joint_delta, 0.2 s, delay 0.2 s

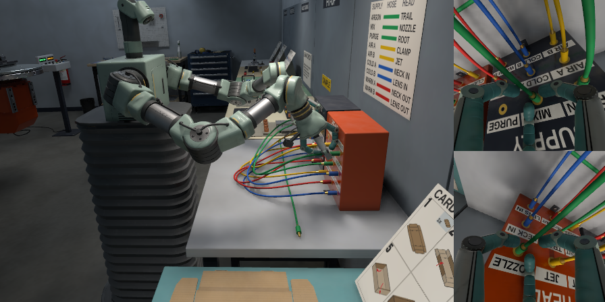R joints 64 37 -42 83 85 -105 -27, 683 -298 168, 52 7 -85, 0 100 9, 31, tips 0 -25 134, 22 12 132, -18 11 132. L joints 69 10 -52 81 73 -113 2, 685 40 170, 56 -7 -83, -5 99 -12, 30, tips 0 24 132, 22 -12 132, -17 -11 131. Torso joints 395. Camera 463 -1284 553, -8 93 -35, 100 7 -5

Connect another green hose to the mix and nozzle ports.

R537534481556592415610499t500501499i499500501m497501501 L538509502540635374603502t500499500i499500501m495498502
